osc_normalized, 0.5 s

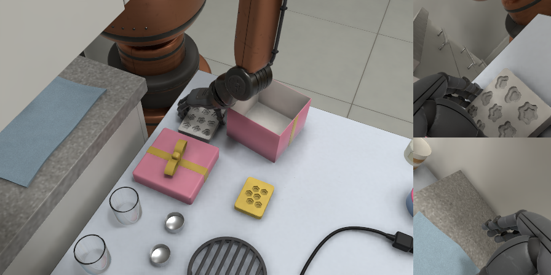R 589 83 280, 0 0 -100, 100 0 0, 81, tips 13 -10 103, 18 89 104, 3 90 105, -11 90 102. L 299 339 13, -7 -3 -100, -5 100 -2, 77, tips 12 9 104, 18 -80 105, 3 -81 105, -10 -82 102. Camera 860 634 743, -55 -28 -79, -44 90 -2

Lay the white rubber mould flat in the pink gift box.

[0.000, 0.000, 0.000, 0.000, 0.000, 0.000, -1.00, 0.000, 0.000, 0.000, 0.000, 0.000, 0.000, 0.000, 0.000, 0.000, 0.000, 0.000, 0.000, -0.004, 0.001, 0.369, 0.003, 0.000, 0.083, -0.54, 0.000, 0.000, 0.000, 0.000, 0.000, 0.000, 0.000, 0.000, 0.000, 0.000, 0.000, 0.000]
